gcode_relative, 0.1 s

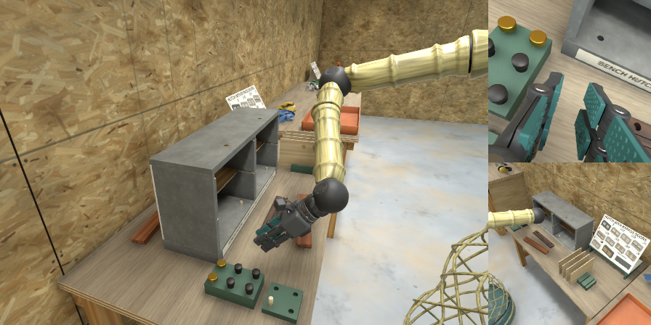R 748 28 103, 70 -4 -71, -5 -100 1, 25. Base. Camera 695 654 632, 16 -90 -42, -99 -17 -1

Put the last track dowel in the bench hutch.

G91 G1 X-8.9 Y22.1 Z-1.8 A0.2 B0.1 C1.9 S24.6
